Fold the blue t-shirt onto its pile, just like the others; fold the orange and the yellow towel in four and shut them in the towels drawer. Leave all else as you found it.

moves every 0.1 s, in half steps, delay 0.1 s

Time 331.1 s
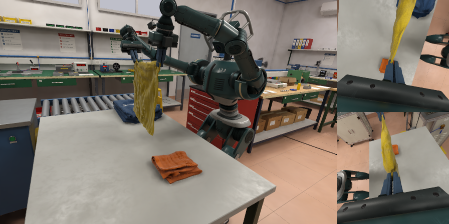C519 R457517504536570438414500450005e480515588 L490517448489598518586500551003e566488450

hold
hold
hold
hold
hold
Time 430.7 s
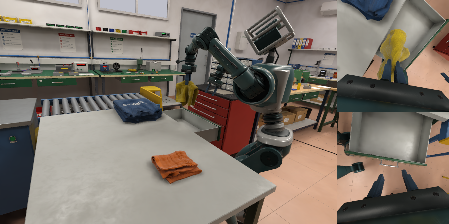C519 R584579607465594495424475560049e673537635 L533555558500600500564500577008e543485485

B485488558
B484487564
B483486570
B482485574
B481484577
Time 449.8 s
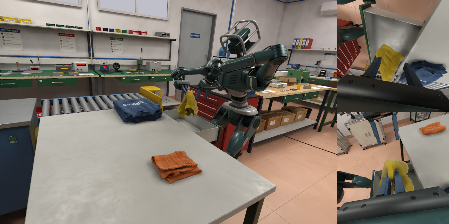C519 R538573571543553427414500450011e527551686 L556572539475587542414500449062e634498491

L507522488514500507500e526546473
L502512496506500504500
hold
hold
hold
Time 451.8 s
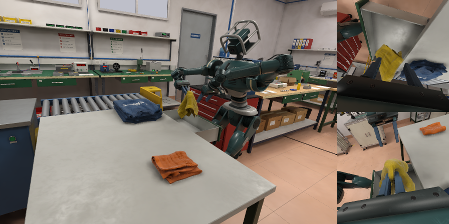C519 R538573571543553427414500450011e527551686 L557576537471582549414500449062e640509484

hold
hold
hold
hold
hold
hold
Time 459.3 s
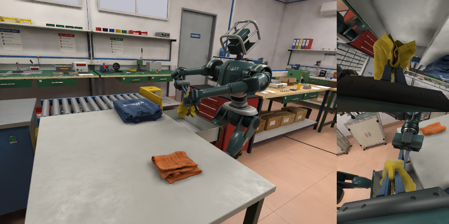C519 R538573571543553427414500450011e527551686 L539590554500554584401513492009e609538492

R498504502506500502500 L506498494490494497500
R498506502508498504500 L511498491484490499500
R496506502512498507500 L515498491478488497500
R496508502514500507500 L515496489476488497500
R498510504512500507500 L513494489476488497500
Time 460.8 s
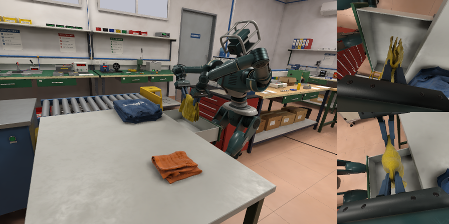C519 R536580573530579447414500450011e523543677 L548586548489592538410506458008e615503497

R498510500514498507500 L508488494476488495500
R498508500512498507500 L506486494476490495500
R498508502510500505500 L506490496480492495500
R498506500508500504500 L506494498484494495500
hold
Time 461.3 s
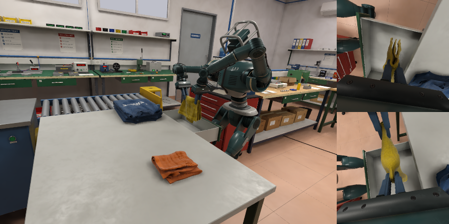C519 R536582573526585455414500449011e521541672 L550584547491598519413501450008e613492508

L500498498
L500498498500498502500
hold
L500500500
hold
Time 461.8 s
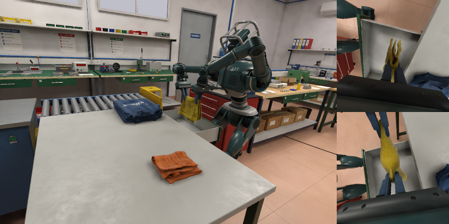C519 R536583572525587457414499449011e521541671 L551583547491598515414500449008e613490510

hold
hold
hold
R500500502
hold
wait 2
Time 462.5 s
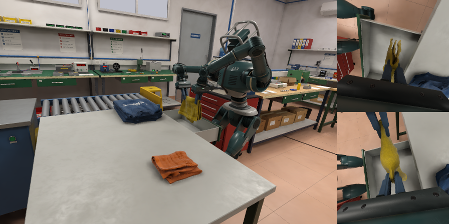C519 R536583573525587457414499449011e521541671 L551583547491598515414500449008e613490510

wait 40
L500500500e499522474
Le501546452
L500500500e503556448
L500500500500500500500e503560454
Le502564460
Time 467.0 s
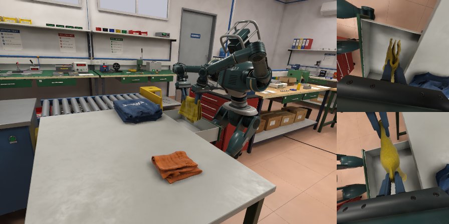C519 R536583573525587457414500449011e521540672 L551583547491598515414500449008e613498502

L498498500e502566464
Le500570468
Le500570472
Le497574478
Le499572482
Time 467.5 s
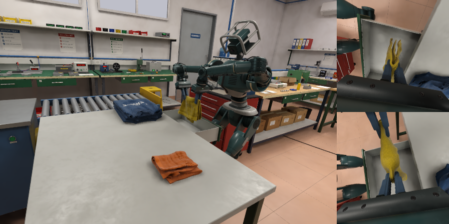C519 R536583573525587457414499449011e521540672 L551583547492598515414501449008e613516493

Le497576488
Le494576494
Re500504498 L498500502e494576498
L498500502500498502500e496576504
Le493576510
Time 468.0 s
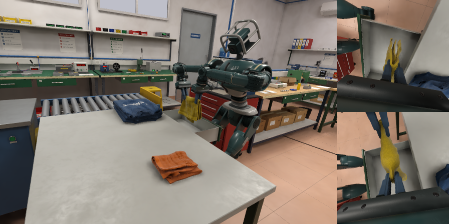C519 R536583573525587457414499449011e521540672 L551583547492598515414501449008e612536490

L500498500e491572516
Le491572520
R494504498 L494504498
R488510495502500500500 L488510493498498500500
R482520491504500500500 L478518491496500498500
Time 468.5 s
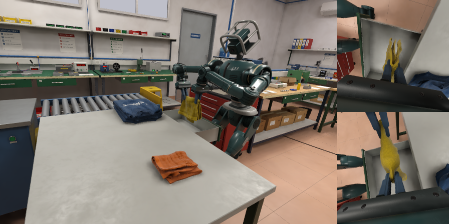C519 R535583572525587457414499449011e521541671 L550584546492598515414501449008e610554494

R477526489504498500500 L475526489494500498500
R473530488504498500500 L473530486492500498500
R475530489504500502500 L475530487494498498500
R479532489506500502500 L477532487494498498500
R482534491 L481532489494500498500
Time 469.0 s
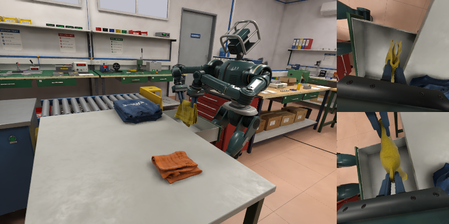C519 R529590570524588459414500449011e520543667 L544590543494599511414501449008e607555496

R484536493504500500500 L484534491494500498500
R486536493 L486536493
R490538493 L488538493
R492540496 L490540493
R490540497 L490540493
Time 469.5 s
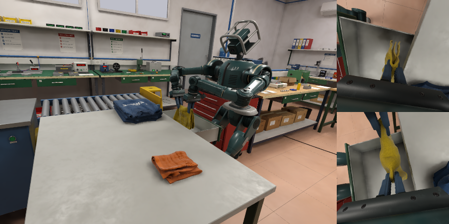C519 R525599567524589461414501449011e520547663 L540600541496600508414501450008e605557499

R490540495 L490538493
R486536493 L484536491
R480536491 L481536489e495518512
R481534489 L479534487e497520512
R484534491 L483532489
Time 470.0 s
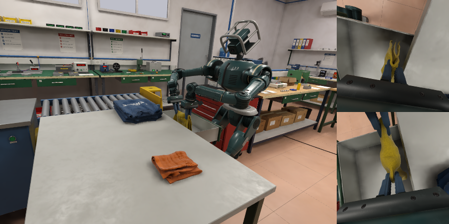C519 R521610565524589461414501449011e521552660 L536610539496600508414501449008e605562501

R494536498 L494534496
R506536504 L506536502
R515534511 L516534509
R521530513500500502500 L521530511498498502500
R527524518500500504500e501500516 L527524514498498504500
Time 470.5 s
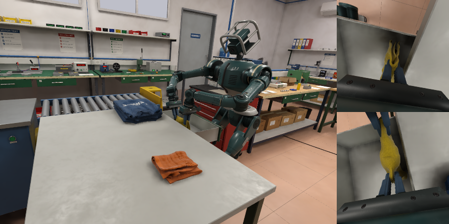C519 R521619565523589461414501449011e522557659 L536620539496600508414501449008e605566503

R533518520498502504500 L531520518498498506500
R533514520498502504500 L533516520498498506500
R535516522498502504500 L535516520496500506500
R533518520498502504500 L533516520496500506500
R531520520498504506500 L531518518496498508500
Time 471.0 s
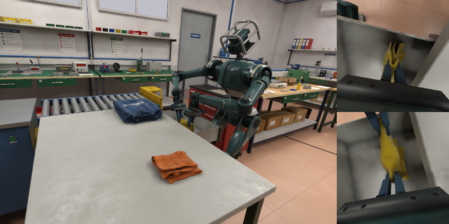C519 R529625570519589459413496451011e523557665 L544625543492600505414495449008e611571500

R531520520496504508500 L531520518495498510500
R531518520496504508500 L531520518493498510500
R531520518496504508500 L531520518493498510500
R529522518495506510500 L529522518493498510500
R529524518493506510500 L529524518493498510500
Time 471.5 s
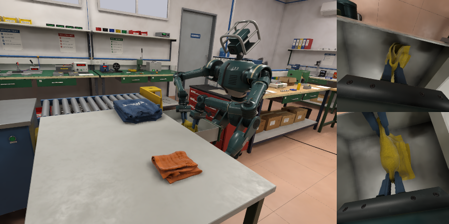C519 R537630575512589455412489455011e524560671 L552631548484599500415486449008e617575499

R527524518493506510500 L527524516493500512500
R521520513493504510500 L521522513495500512500e526528505
R518514509496504508500 L516516509496498508500e524530509
R510508505 L510508505e514520507
R502504502 L502502502498500502500
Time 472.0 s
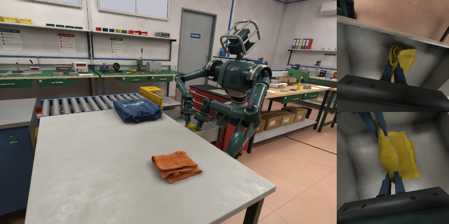C519 R544636579504587451411481459011e528565676 L559637552476597496417477449008e623581500

hold
L500500500
L500500500500500502500
R502502502 L502502500
R506504502 L506506502
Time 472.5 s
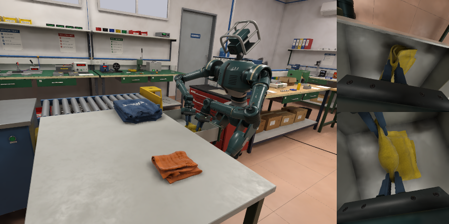C519 R544637579503587451411480459011e528566676 L559637552475597495417476449008e623582500

R508506504 L510508505
R508506504 L510508505500500500500
R506506504 L508506504
R506506502 L508506504500500500500
R508506502 L508506504
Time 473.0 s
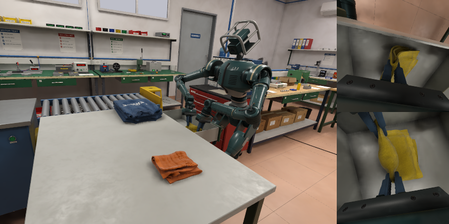C519 R546638580503587451411480459011e528567676 L561639554476597496417477449008e624583500

R508506504 L508508504500500500500
R508506504 L508508504e508510506
R508508504500498500500 L508506504500500500500e508510506
R508508502 L508506504e506508504
R506506502 L508506504500500500500e506506502
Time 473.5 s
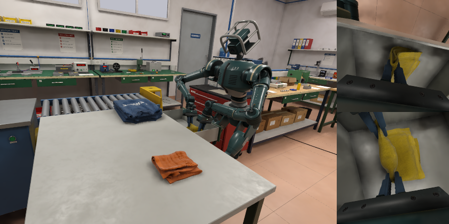C519 R548640581504587451411481459011e529568677 L564641555477597496417478449008e626585501

R506504502 L506506502e504506502
Le502504502
hold
hold
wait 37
R500500502500500502506 L502500502500498500508
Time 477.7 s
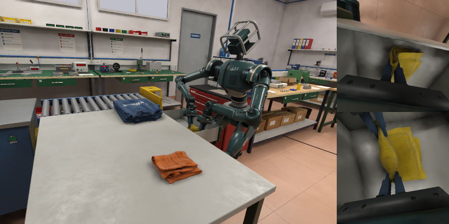C519 R549641581504587451411481459011e529569677 L565642555477597497417479449008e627586501

R500500502500500500511 L502500502500500498512
L502498502502500498500
R500500502498502500514 L500498500500500500514
L500498500500498500500
R502498500500500500518 L500496502500500500519
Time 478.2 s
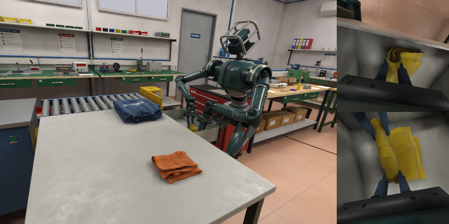C519 R549641582504587451411481459031e530569677 L565641556478597497417479449029e627586502

R500496500 L500494500
R500492500e494488498 L500492500500500500506
R498484504500500498500 L502484500502500498500
R498476506502498498500 L502476500502500496500
R498468508502498496500 L502468500502500496500
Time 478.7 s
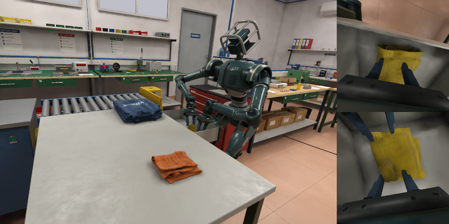C519 R549639582504587451411481459049e529566678 L565639556478598498417480449049e627585501

R497462510 L502462502502500496500
R497462512502498496500 L502462502
R497464510 L502464502502500496500
R495466510502498496500 L502466500
R495468510 L502468500502502496500
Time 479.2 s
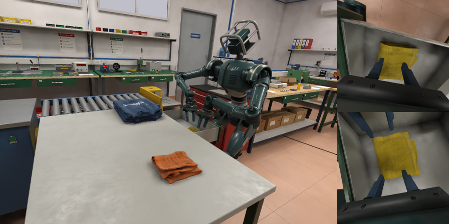C519 R549630584508588452411484457049e528560681 L566631556481598499416483448049e624583500

R498474508502498498500 L502476500
R500482506 L500482500500500498500e496500504
R498490502500500498500 L500490500
hold
hold
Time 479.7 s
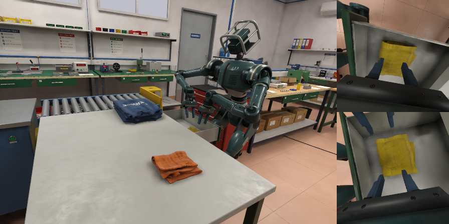C519 R548623587510588454411487456049e528557683 L566624556484599500415486449049e623582500

L500500500
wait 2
R496482502504506500503 L500484500500506500503
R492462504508512498500 L500464498498514498500
R486440505510520497500 L500444496494522498500
R480428505512526495500 L500432496492530498500
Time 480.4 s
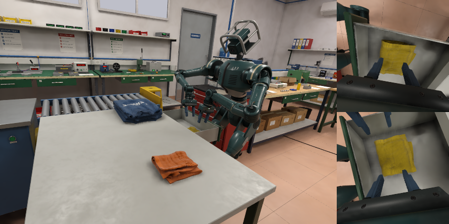C519 R548619587509589456409489459052e527555683 L566620556484599501413486453052e622580499

R478426505514530495500e487458489 L500428496492532500500
R480434505516530495500 L500434496492532500500
R482444503514530495500 L502444494492532498500
R482452503510530495500 L500452494492532498500e479450487
R480456501508532494500 L500458494490532499500e481438483
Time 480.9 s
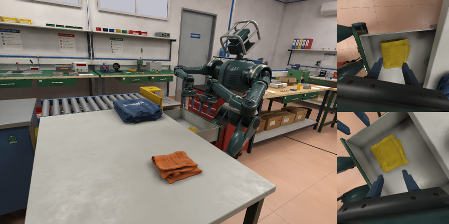C519 R543603588503594465402496481052e524546681 L566604555485599498404485478052e615570497

R480458501506534494500 L500458492490534499500e485434481
R480460501504534496500 L502460492490534499500e489436483
R482464501504532496503 L502460492490534499500e491436485
R482464501504532496500 L502462492490534499500e493436490
R482466501506534494500 L503464490490534499500e499438488
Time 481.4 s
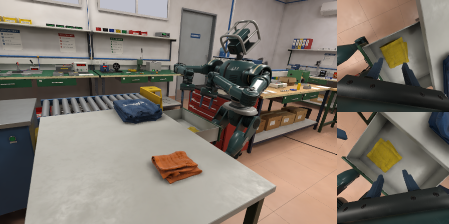C519 R538591589498595470401502511052e523540679 L566592553485599494402485510052e611553493

R482466499506534494500 L503466490492532500500e505454488
R480468499506534496500 L503468488492532500503e504468494
R480474499506534496500 L503470488490534499500e506462492
R482476499504534496500 L503474488490534499500e506454494
R482478497504532496500 L503478488490534499500e508466492
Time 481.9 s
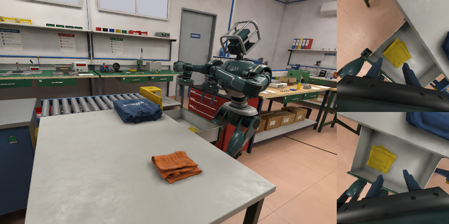C519 R532582589494597477411505545055e522536675 L567582550482598490411488544055e611541490

R482482497506532496500 L503482488490534499500e510480495
R482486495506534496500 L503484488490534501500
R484492497504532496500 L503490486492532500500
R486494497504526496500 L503494488492526500500
R490498497502518496500 L502498492494518500500
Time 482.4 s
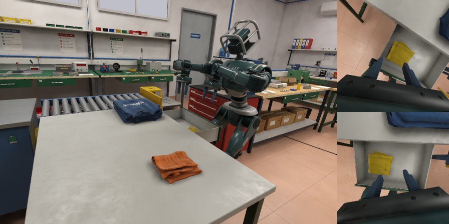C519 R528577588492598483427506568055e521533671 L568578547479597488427493568055e614535488

R494500498502510498500 L502500496498510500500
hold
hold
hold
B500501500
B500503500
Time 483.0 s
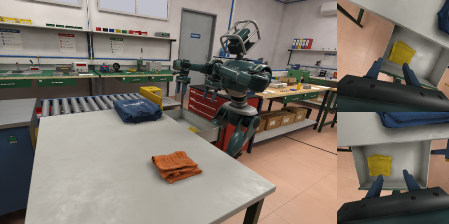C519 R526577588492599486435506576055e521533670 L568577546478597488436495577055e616534488

B500506500
B500509500
B500512500
B500515500
B500518500
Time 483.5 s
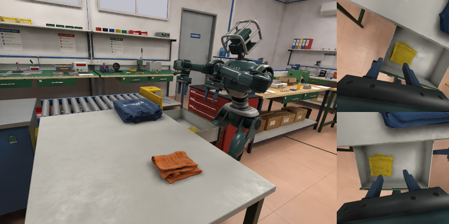C519 R528577585492599486435506576055e522533666 L570577543478597488436495576055e617535485

B500521500
B500524500
B500526500
B500529500
B500531500
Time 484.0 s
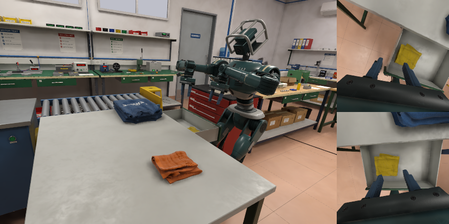C519 R533577576492599486435506576055e528533656 L575577534478597488436495576055e623534474

B500532500
B500534500
B500536500
B500537500
B500538500
